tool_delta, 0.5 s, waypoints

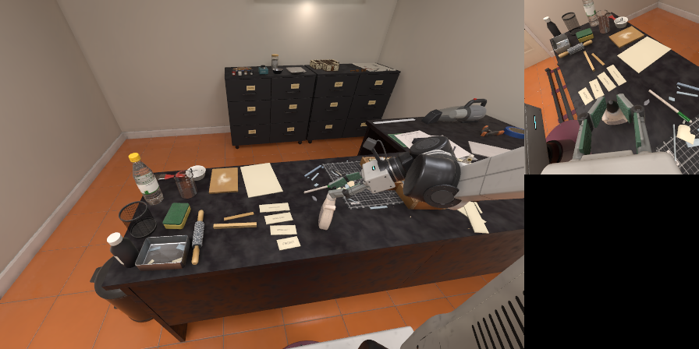R 219 424 439, -73 64 22, 28 0 96, 22. Base. Camera 1338, 0 64 77, 100 0 0

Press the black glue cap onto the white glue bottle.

R497500503499500499510 B500499500
